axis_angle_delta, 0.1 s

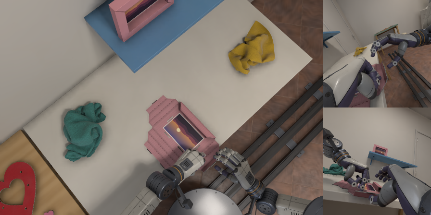R 281 -206 826, 86 26 -43, 49 -25 84, 58, tips 15 11 124, 22 84 125, 4 84 125, -13 84 121, -27 87 109. L 317 -165 794, -22 -36 -90, -9 93 -35, 0, tips 21 -44 80, 17 -47 124, 6 -44 74, -10 -40 66, -23 -39 60. Base. Camera 390 -26 1816, 18 -16 -97, -67 -75 0

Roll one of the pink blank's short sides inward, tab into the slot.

right position: -1.7 0.8 -1.5; rotation: -0.99 0.14 0.03 6.4; gripper: 6.0; thumb: 0.0 -0.2 0.1; index: 0.0 0.0 0.0; middle: 0.0 0.0 0.1; ring: 0.0 0.0 0.0; little: 0.0 0.0 0.0
left position: -0.1 0.1 -0.4; rotation: 0.85 0.53 -0.04 1.8; thumb: 0.0 0.0 0.0; index: -0.2 -0.7 0.2; middle: 0.0 0.0 0.0; ring: 0.0 0.0 0.0; little: 0.0 0.0 0.1
base: 0.0 0.0 0.0
